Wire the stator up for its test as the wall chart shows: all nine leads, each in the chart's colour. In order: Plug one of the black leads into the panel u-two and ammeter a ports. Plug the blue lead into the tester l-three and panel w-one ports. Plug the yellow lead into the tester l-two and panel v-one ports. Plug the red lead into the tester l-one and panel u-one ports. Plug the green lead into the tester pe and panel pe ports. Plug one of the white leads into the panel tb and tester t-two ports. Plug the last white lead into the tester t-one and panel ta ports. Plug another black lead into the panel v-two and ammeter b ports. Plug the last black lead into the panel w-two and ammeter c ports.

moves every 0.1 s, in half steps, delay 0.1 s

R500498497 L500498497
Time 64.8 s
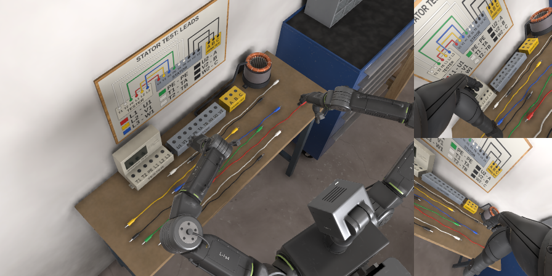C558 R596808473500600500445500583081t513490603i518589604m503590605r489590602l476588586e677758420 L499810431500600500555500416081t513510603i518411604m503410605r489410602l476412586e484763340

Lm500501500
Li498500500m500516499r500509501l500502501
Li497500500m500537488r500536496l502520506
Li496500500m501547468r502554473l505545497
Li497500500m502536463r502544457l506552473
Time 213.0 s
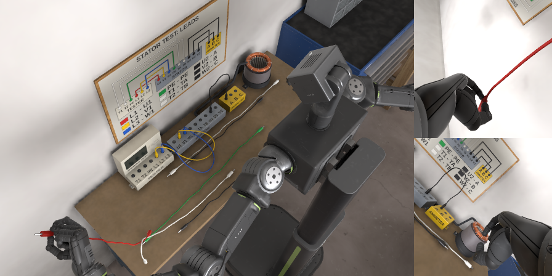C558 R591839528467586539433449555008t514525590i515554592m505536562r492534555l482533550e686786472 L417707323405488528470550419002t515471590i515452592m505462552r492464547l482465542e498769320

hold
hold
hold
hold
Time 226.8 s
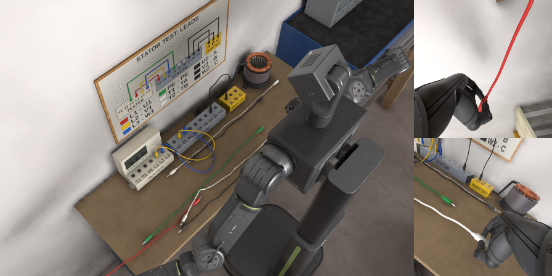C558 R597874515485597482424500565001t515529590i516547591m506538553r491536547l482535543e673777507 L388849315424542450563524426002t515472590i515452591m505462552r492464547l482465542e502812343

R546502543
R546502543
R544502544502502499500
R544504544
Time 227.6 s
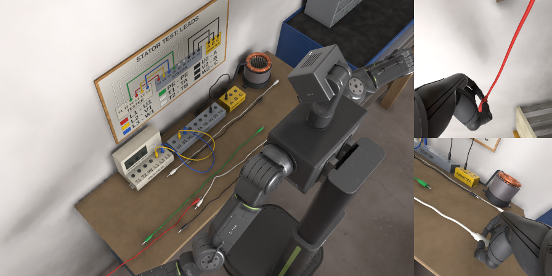C558 R614876532485597482426501567001t515529589i516547591m506538553r491536547l482535543e677774502 L388849315424542450563524426002t515472590i515452591m505462552r492464547l482465542e502812343

R543502543500502500500
R543504543
R544504544 Lt500487493i502512492
R541504539e503514490
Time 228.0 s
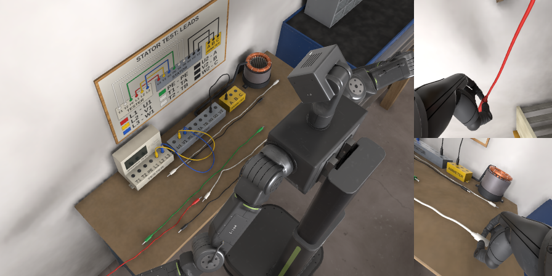C558 R622876540484597482426501568001t515529589i516547591m506538553r491536547l482535543e678776500 L388849315424542450563524426002t515472590i515452591m505462552r492464547l482465542e502812343

R527502525
hold
hold
hold
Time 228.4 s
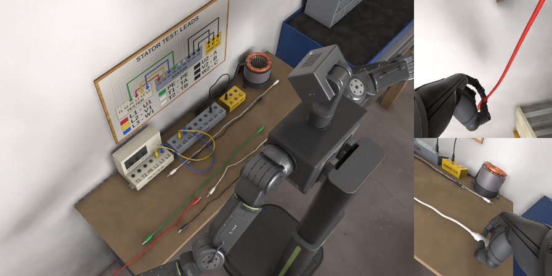C558 R626877544484597482426501568001t515529589i516547591m506538553r491536547l482535543e678778499 L388849315425542450563524426001t513470589i519452592m505462552r492464547l482465542e502812343

Lt504489495i499512492
hold
L502500499
L500500497t504490496i501511493
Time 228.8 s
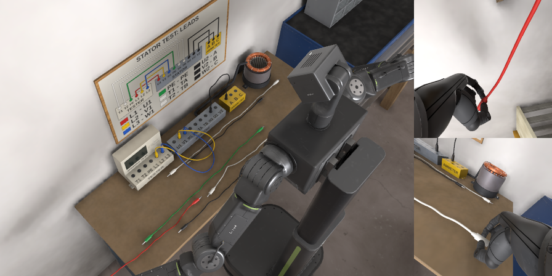C558 R626877544484597482426501568001t515529589i516547591m506538553r491536547l482535543e678777499 L388849315425542450563524426001t513471590i517452592m505462552r492464547l482465542e502812343

hold
hold
Lt501489494i502510494
hold
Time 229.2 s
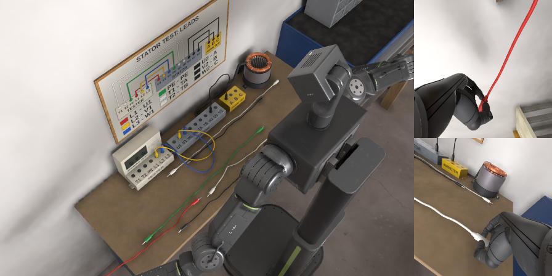C558 R626877544484597482426501568001t515529589i516547591m506538553r491536547l482535543e678777499 L388849314425542450563524426002t516472591i515452591m505462552r492464547l482465542e501812343

Lt500488493
R500504500
R500512500 Lt501487493i503511493
R500518500
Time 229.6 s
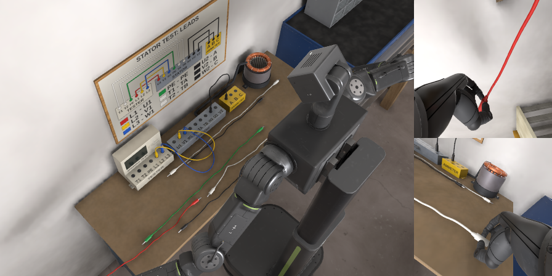C558 R626877544484597482426501568001t515529589i516547591m506538553r491536547l482535543e678778499 L388849314425542450563524426002t516472591i515452591m505462552r492464547l482465542e501812343

R503522500
R500522500 Li503512493
R500522500
R500516500
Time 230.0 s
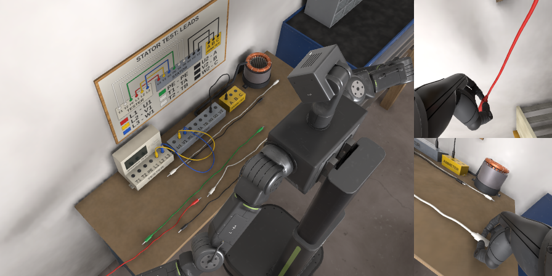C558 R626881544484597482426501568001t515529589i516547591m506538553r491536547l482535543e677781499 L388849314425542450563524426002t516472591i515452591m505462552r492464547l482465542e501812343

R502508499
hold
hold
hold
Rt501508497i501492495 L514462512506512505500
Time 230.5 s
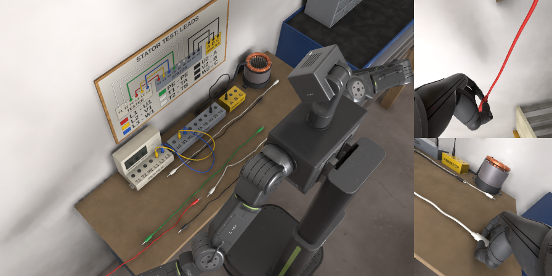C558 R626882544484597482426501568001t515529589i516547591m506538553r491536547l482535543e677783499 L388849314425542450563524426002t516472591i515452591m505462552r492464547l482465542e501812343

Rt500502499i500498499 L528426524513524510500
Rt500499500i500501500 L540400532518532514500e567496446
R502496499t500499500i500501500 L544396534519534515500e559492455
R503488500t500498500i500502500 L543394535519534515500e549490462
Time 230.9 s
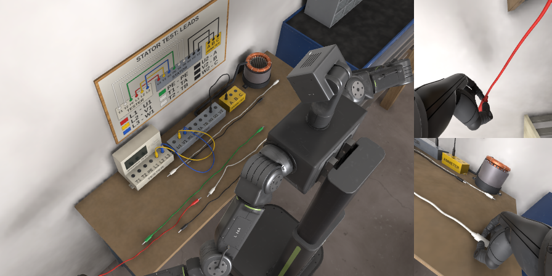C558 R626882544484597482426501568002t515528590i515548592m506538553r491536547l482535543e677783499 L391841317419542458555530422002t516472591i515452591m505462552r492464547l482465542e509812336

R501478502t500498500i500502500 L541396537519534515500
R501472502t500493500i500508499m500499502r500500501l500500501 L541398537518534514500t500486492
R499468498t499495501i499508500m500500505r500497503l500500503 L542398538518534514500
R499468498i499506500m500500505r500499504l500498504e511476494 L543398540520534513500
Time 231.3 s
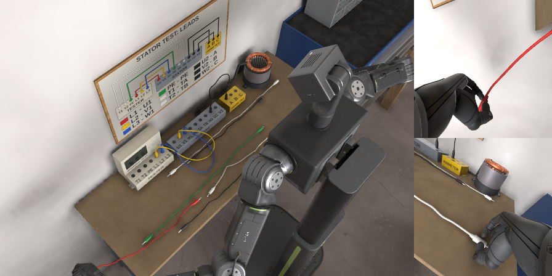C558 R626879544484597482426501568008t515524590i515552592m506537553r491536547l482535543e677780499 L399820326409538484533545417002t516472591i515452591m505462552r492464547l482465542e517809329

R497468500t499500500m500500505r500498504l500499502e511484489 L545400541521532511500
R494468502501500502500m500500505r500500505l501498503e516496475 L546400543521532511500
R491466505506500501500e517508467 L546402543520532510500
R483466511510498500500m500500503r500500503l501499502e516510468 L547404545519532511500
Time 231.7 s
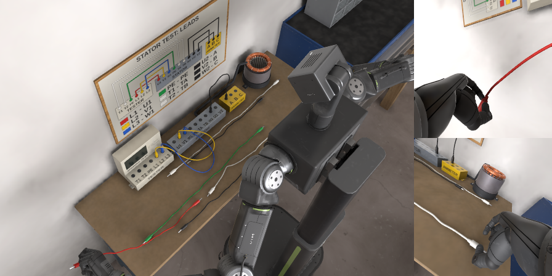C558 R625873544484597482426500568013t514521590i514557592m506537559r491534552l481533547e679777497 L407802334405532506514557419002t515471591i515452592m505462552r492464547l482465542e522807325

R475464514513496497500l500500501e510508477 L548406546520532513500
R468466517516496498500l500500501e504506489 L551410549521534514500
R463466518516496498500r500500501l500500501e502500496 L552412554519534515500
R462466519518496497500e500498503 L554416557519534518500
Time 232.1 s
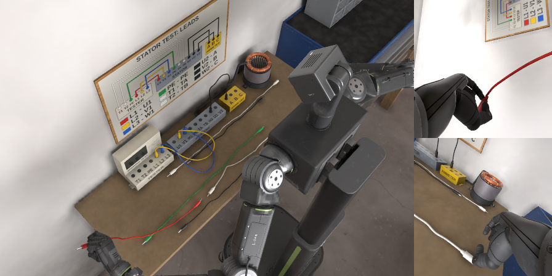C558 R622868546485598488425497566013t514522590i514557592m506537562r491534555l482533549e681778493 L415787341407525525497565424002t515471590i515452592m505462552r492464547l482465542e524805323

R461468518518494497500e498498504 L557418557519534518500
R461468515519494498500e497510500 L557420557519534518500
R460468513520494497500e501544472 L558422559517534519500
R458472507525494493500e496602430 L559424560516532521500
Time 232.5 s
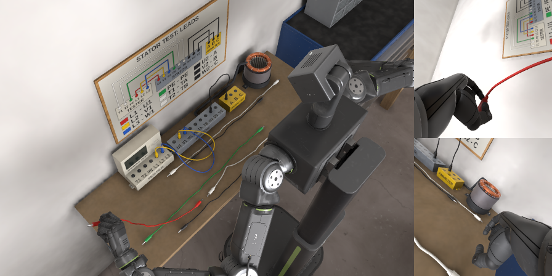C558 R614861550488599500423491563013t514522590i514557592m506537562r492534556l482532550e681778493 L426769354413510548473573437002t515471590i515452592m505462552r492464547l482465542e524807325

R454476500531494488500e482628415 L562424561514530522500
R453484491536494485500e467630414 L563426562512528521500
R453488485538494481500e457614425 L565430564509526521500
R454496480538494481500e448604426 L564434567504524522500
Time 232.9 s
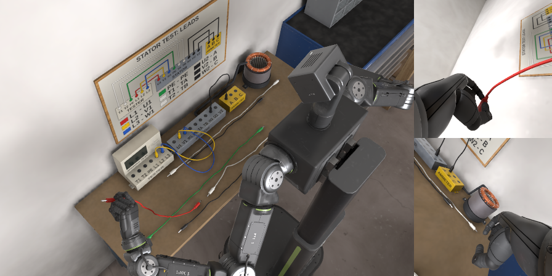C558 R608857551492599514420486558013t514522590i514558592m506537562r492534556l482532550e679797481 L436757364422497562456574448002t515471591i515452592m505462552r492464547l482465542e522809327

R457500477537496479500e441594424 L565434568504524522500
R460504475538496478500e433586420 L565434568503524523500
R462504474538496478500e419584408 L565436568506524524500
R462504474538494478500e365602372 L567440570506524524500
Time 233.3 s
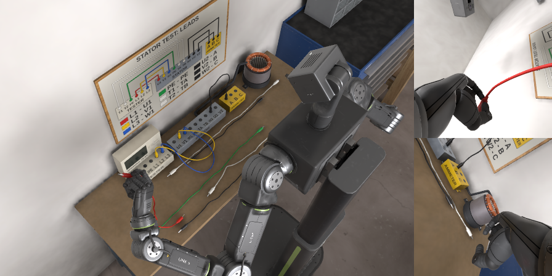C558 R599856548505592539416483551013t514522590i514558592m506537562r492534556l482532550e669815467 L450743378435484574438567460002t515471591i515452592m505462552r492464547l482465542e519810329

R464504473535496480500e310602349 L568442571506524524500
R474504480525496486500e338568382 L568444571507524522500
R486504488e411528440 L566446573507524522500
Re471506482 L569448576510524523500
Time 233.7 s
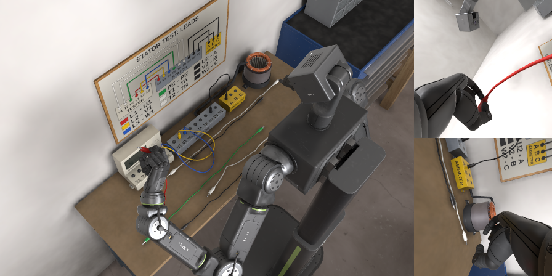C558 R593856544514580558412483545013t514522590i514558592m506537562r492534556l482532550e642831444 L462732390449473582424558472002t515471590i515452592m505462552r492464547l482465542e512809331

L575448581508526524500
L575452581510526525500
L572456581510526525500
L570464580508526527500
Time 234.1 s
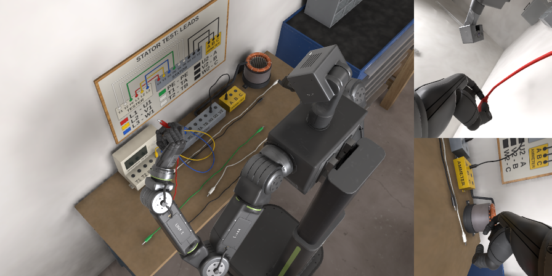C558 R593857544515579560412483544013t514522590i514558592m506537562r492534556l482532550e638832442 L475722405467462586413548487002t515471590i515452592m505462552r492464547l482465542e502807336

L569470583509528528500
L570474585508528529500
L571478589508528529500
L571480592506526528500
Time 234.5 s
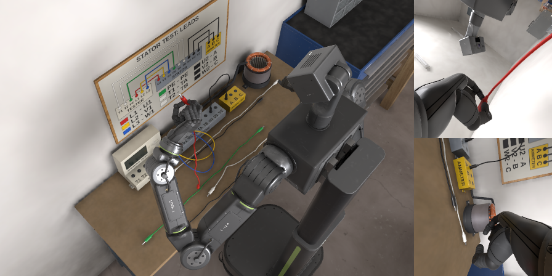C558 R592857543515579560412483544013t514522590i514558592m506537562r492534556l482532550e638832442 L488716420489453588405532505002t515471590i515452592m505462552r492464547l482465542e490801344

L571484592505522526500
L571486592503518523500e438454576
L571490592502514519500
L572494593501508514500
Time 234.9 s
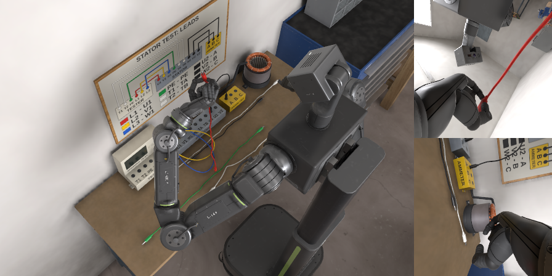C558 R592857544515579560412483544013t514522590i514558592m506537562r492534556l482532550e638832442 L501713437510450586403516520001t515471590i515452592m505462552r492464547l482465542e477792356

L571496595500504510500
L571498595
L569498596498500504500
L569502596
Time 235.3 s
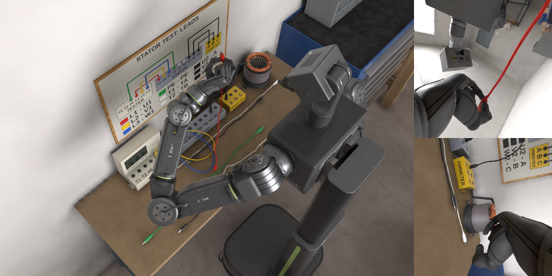C558 R592857544515579560412483544013t514522590i514558592m506537562r492534556l482532550e638832442 L514712454517450585403509524001t515471590i515452592m505462552r492464547l482465542e469786372

L567502597499498498500
L566504598499498496500
L564506599501498494500
L566508598501498494500
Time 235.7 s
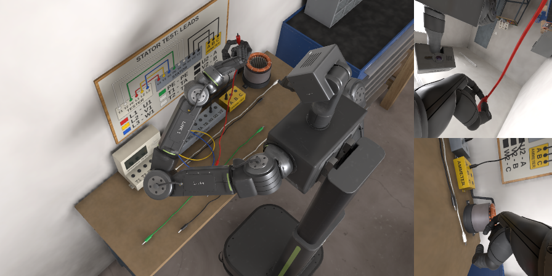C558 R593857544515579560412483544013t514522590i514558592m506537562r492534556l482532550e638832442 L526712472516450585403510524001t515471590i515452592m505462552r492464547l482465542e467780389

L566508598501498492500
L567508597501498492500
L567510597501498492500
L567510597502498493500
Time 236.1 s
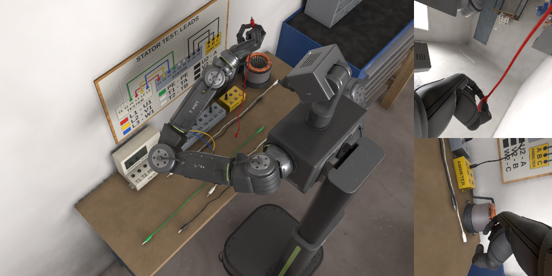C558 R593857544515579560412483544013t514522590i514558592m506537562r492534556l482532550e638832442 L537714490513449585404514524001t515471590i515452592m505462552r492464547l482465542e471778409

L563510591502498493500
L545508561
L522504528t501488494
L505500504500500497500
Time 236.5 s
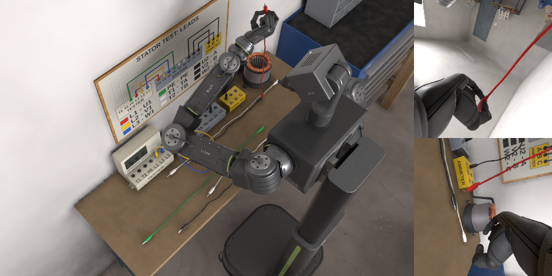C558 R593857544515579559412483544013t514522590i514558592m506537562r492534556l482532550e638832442 L548716506511447584404517523001t514471590i515452592m505462552r492464547l482465542e480781426

hold
hold
hold
hold
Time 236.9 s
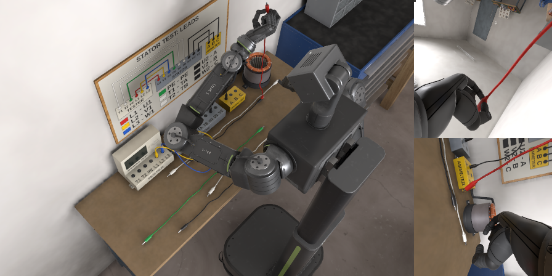C558 R593857544515579560412483544013t514522590i514558592m506537562r492534556l482532550e638832442 L549716507510447584404518523001t514471590i515452592m505462552r492464547l482465542e481781427

L502498499
hold
Lt501491496i502509494
Lt501494497i501507496
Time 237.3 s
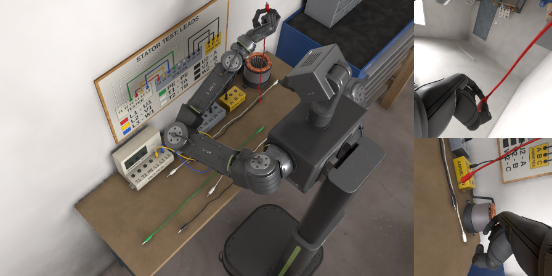C558 R593857544515579559412483544013t514522590i514558592m506537562r492534556l482532550e638832442 L549716507510447584405518523001t514471590i515452592m505462552r492464547l482465542e481781427

Lt501495498i501506497
hold
hold
hold
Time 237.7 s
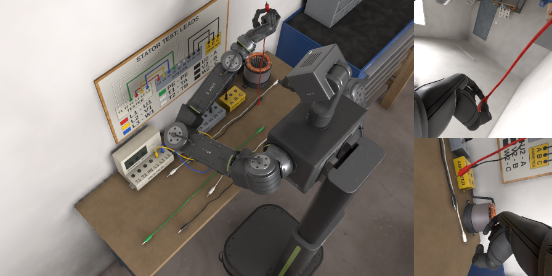C558 R593857544515579559412483544013t514522590i514558592m506537562r492534556l482532550e638832442 L549716507510447584405518523002t514471590i515452592m505462552r492464547l482465542e481781427

hold
hold
R500498497
Lt501494497i501506496
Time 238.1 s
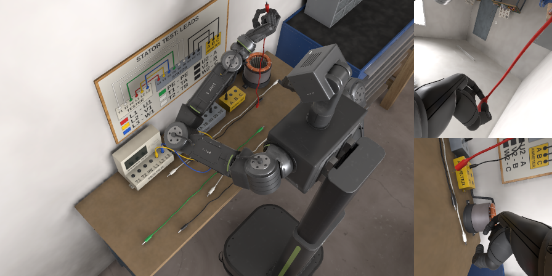C558 R593857544515579559412483544013t514522590i514558592m506537562r492534556l482532550e638832442 L549716507510447584405518523002t514471590i515452592m505462552r492464547l482465542e481781427

Li501507496
Lt501493497
hold
hold
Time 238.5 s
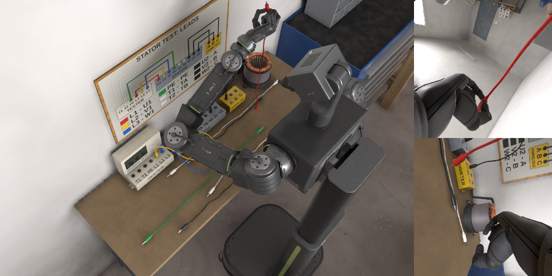C558 R593857544515579559412483544013t514522590i514558592m506537562r492534556l482532550e638832442 L549716507510447584405518523002t514471590i515452592m505462552r492464547l482465542e481781427

hold
hold
hold
hold
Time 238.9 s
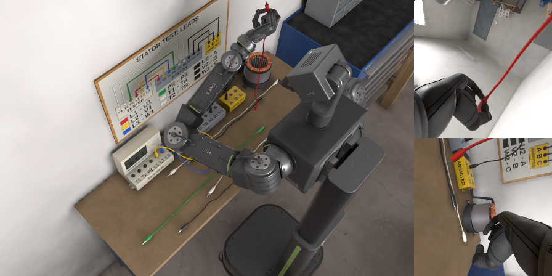C558 R593857544515579559412483544013t514522590i514558592m506537562r492534556l482532550e638832442 L549716507510447584405518523002t514471590i515452592m505462552r492464547l482465542e481781427

hold
hold
hold
hold
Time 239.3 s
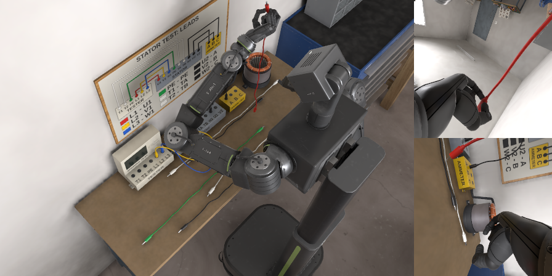C558 R593857544515579559412483544013t514522590i514558592m506537562r492534556l482532550e638832442 L549716507510447584405518523002t514471590i515452592m505462552r492464547l482465542e481781427

hold
hold
hold
hold
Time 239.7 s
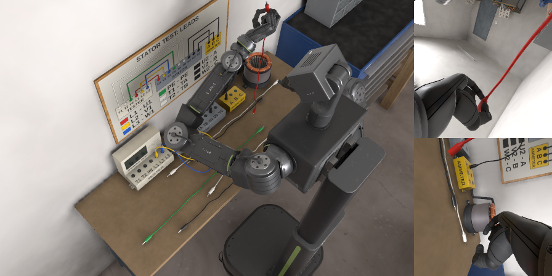C558 R593857544515579559412483544013t514522590i514558592m506537562r492534556l482532550e638832442 L549716507510447584405518523002t514471590i515452592m505462552r492464547l482465542e481781427

hold
hold
hold
hold
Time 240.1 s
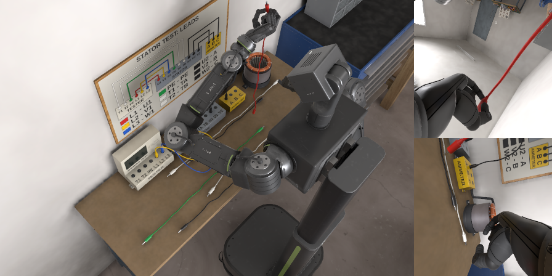C558 R593857544515579559412483544013t514522590i514558592m506537562r492534556l482532550e638832442 L549716507510447584405518523002t514471590i515452592m505462552r492464547l482465542e481781427

hold
hold
hold
hold
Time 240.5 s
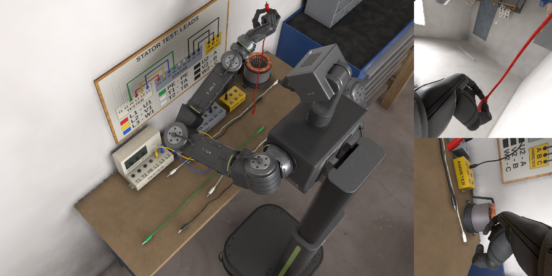C558 R593857544515579559412483544013t514522590i514558592m506537562r492534556l482532550e638832442 L549716507510447584405518523002t514471590i515452592m505462552r492464547l482465542e481781427

hold
hold
hold
hold
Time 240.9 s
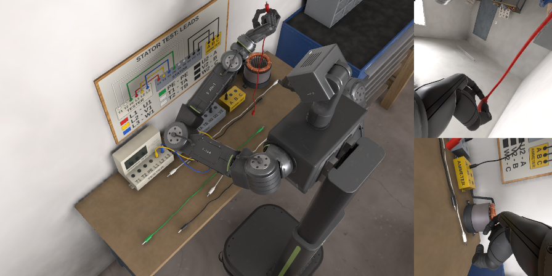C558 R593857544515579559412483544013t514522590i514558592m506537562r492534556l482532550e638832442 L549716507510447584405518523002t514471590i515452592m505462552r492464547l482465542e481781427

hold
hold
hold
hold
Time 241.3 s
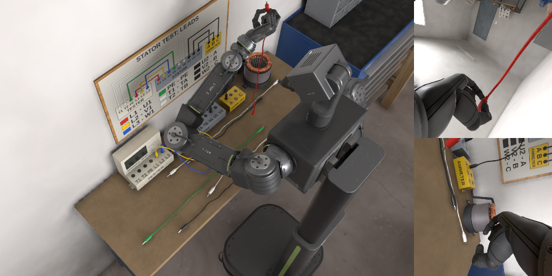C558 R593857544515579559412483544013t514522590i514558592m506537562r492534556l482532550e638832442 L549716507510447584405518523002t514471590i515452592m505462552r492464547l482465542e481781427

hold
hold
hold
hold
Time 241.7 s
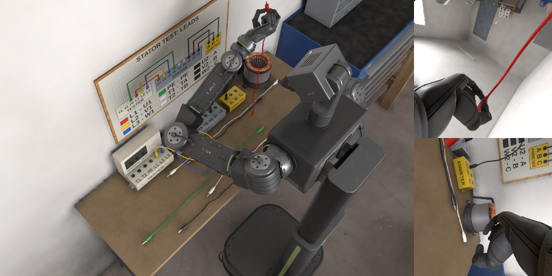C558 R593857544515579559412483544013t514522590i514558592m506537562r492534556l482532550e638832442 L549716507510447584405518523002t514471590i515452592m505462552r492464547l482465542e481781427

hold
L491526489503500498500
L483554481504498495500
L474572472505498494500t502492496i502508495
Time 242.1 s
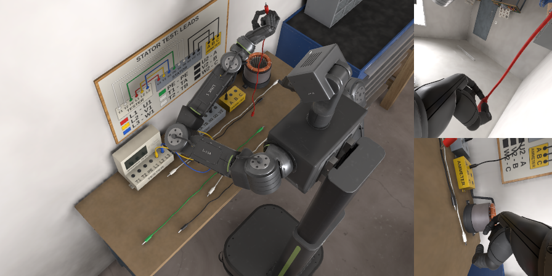C558 R593857544515579559412483544013t514522590i514558592m506537562r492534556l482532550e638832442 L548717507510447584405519523002t514471590i515452592m505462552r492464547l482465542e481783427

L469572466505498494500t502491496i502509495
L459570456t502489495i502510494
L448570446505500496500t502488494i502511492
L441568437t502487494i502512492
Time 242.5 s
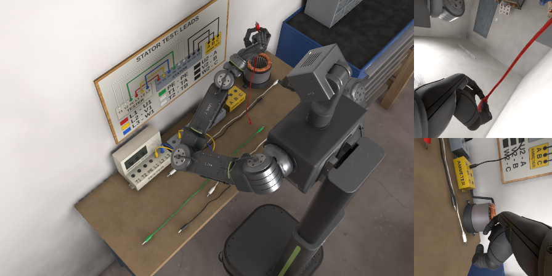C558 R593857544515579559412483544013t514522590i514558592m506537562r492534556l482532550e638832442 L542730501507444583405522523002t515471590i516452592m505462552r492464547l482465542e486801418

L435566432t502487493
L432564429e525564402
L431564427e530556401
L432566429498496497500e533550399
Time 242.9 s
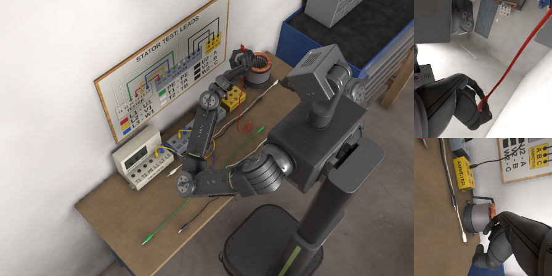C558 R593857544515579559412483544013t514522590i514558592m506537562r492534556l482532550e638832442 L531742490507443582405522523001t515471590i516452592m505462552r492464547l482465542e489815401

L435566429496494495500e536540396
L437568432495490491500e540534395
L440570432494488489500e548528395
L440574435492484486500e556524396
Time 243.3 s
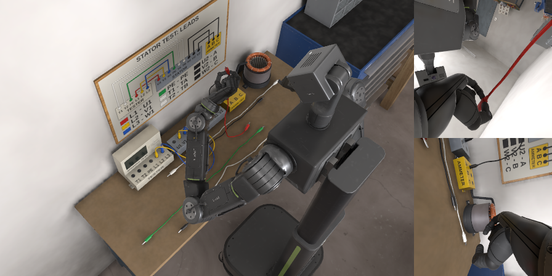C558 R593857544515579559412483544013t514522590i514558592m506537562r492534556l482532550e638832442 L519755477502445583405525519001t515471590i516452592m505462552r492464547l482465542e495822382

L441576437489482486500e563518398
L441576437488478484500e567512403
L442576438487476483500e569506409
L442576438487474483500e571500415
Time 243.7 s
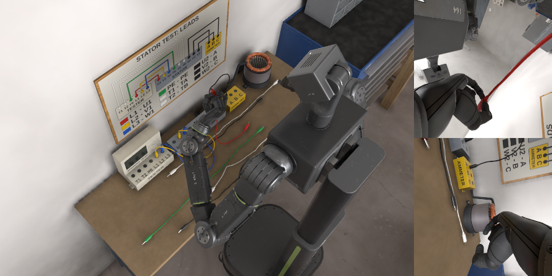C558 R593857544515579559412483544013t514522590i514558592m506537562r492534556l482532550e638832442 L506770465487452587407535505001t515471590i516452592m505462552r492464547l482465542e506826364

L445578439487472483500
L445578439485470484500
L445578442484466482500
L446576443482464483500
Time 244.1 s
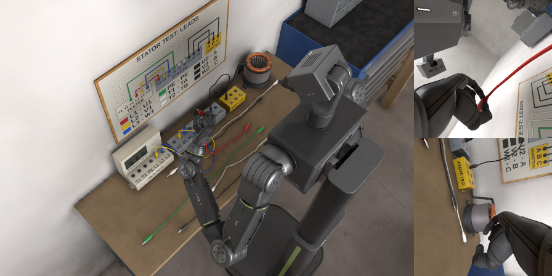C558 R593857544515579560412483544013t514522590i514558592m506537562r492534556l482532550e638832442 L496783455470461587411544489001t515471590i516452592m505462552r492464547l482465542e519825349

L447576445481462485500
L448574446481462485500
L448574446481462485500
L448576446481462485500
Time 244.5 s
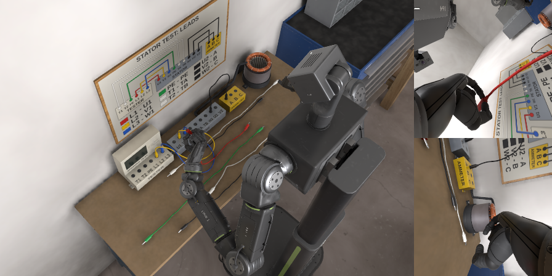C558 R593857544515579560412483544013t514522590i514558592m506537562r492534556l482532550e638832442 L484799444445477580422549461001t515471590i516452592m505462552r492464547l482465542e531823340

L450578448479462483500
L450578448481462482500
L450578448481462482500
L451580450480464480500
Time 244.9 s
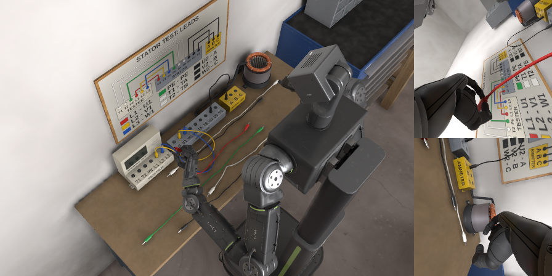C558 R593857544515579560412483544013t514522590i514558592m506537562r492534556l482532550e638832442 L474813434427492568439550439001t515471590i516452592m505462552r492464547l482465542e541821336

L451580450480464480500
L452578451480464480500
L452578451480466477500
L455574454480468475500
